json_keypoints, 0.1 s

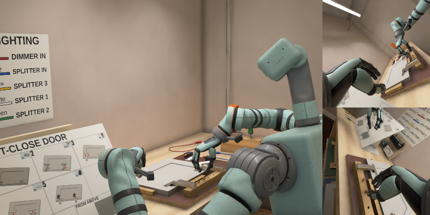R 443 14 86, 4 5 -100, 64 77 6, 16, tips 13 25 105, 18 54 105, 3 54 105. L 445 289 147, 39 -51 -77, -47 61 -64, 22, tips 13 -22 104, 18 -56 105, 4 -57 106. Base. Camera -410 971 490, 74 -66 -15, -67 -74 -2
{"right": {"points": [437.9, 7.9, 205.3, 431.2, -0.3, 84.4, 454.5, 27.4, 86.6], "thumb": [12.9, 24.9, 104.7], "index": [17.9, 53.8, 105.4], "middle": [3.5, 53.7, 105.0]}, "left": {"points": [397.7, 350.7, 238.5, 435.0, 302.1, 133.2, 454.3, 276.8, 159.9], "thumb": [12.9, -22.3, 104.5], "index": [17.7, -56.2, 104.9], "middle": [3.5, -56.5, 105.6]}, "base": [0.0, 0.0, 0.000]}

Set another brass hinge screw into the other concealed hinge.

{"right": {"points": [438.0, 8.2, 202.0, 431.4, 0.0, 81.1, 454.6, 27.7, 83.4], "thumb": [13.0, 24.1, 104.4], "index": [17.8, 54.0, 105.4], "middle": [3.5, 54.3, 105.0]}, "left": {"points": [397.8, 350.6, 238.5, 435.0, 302.0, 133.2, 454.4, 276.7, 159.9], "thumb": [13.0, -22.0, 104.5], "index": [17.8, -56.4, 104.9], "middle": [3.5, -56.6, 105.9]}, "base": [0.0, 0.2, 0.000]}
